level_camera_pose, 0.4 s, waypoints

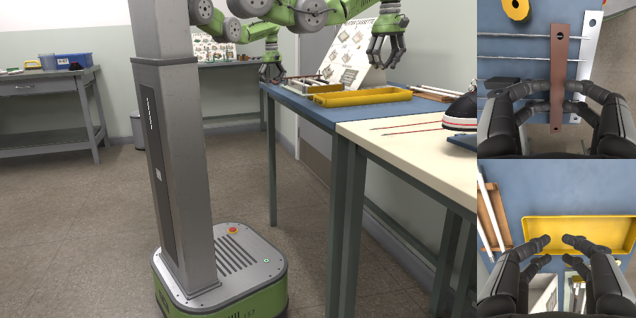R 462 119 1112, 0 100 0, -98 0 -18, 17, tips 18 -16 146, 18 16 146, -18 17 146, -18 -17 147. L 152 229 1660, 0 100 0, -98 0 -20, 17, tips 18 18 130, 18 -16 130, -18 -16 130, -18 17 130. Base. Camera 1055, -2 35 94, 100 6 0
R616530528500600500402500482017t500500500i500500500m500500500r500500500 L538557665500600500402500480017t500500500i500500500m500500500r500500500 B500500500

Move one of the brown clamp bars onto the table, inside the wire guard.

Ri500501500 L538557665500600500402500480023t500503500i500496500m500496500r500503500
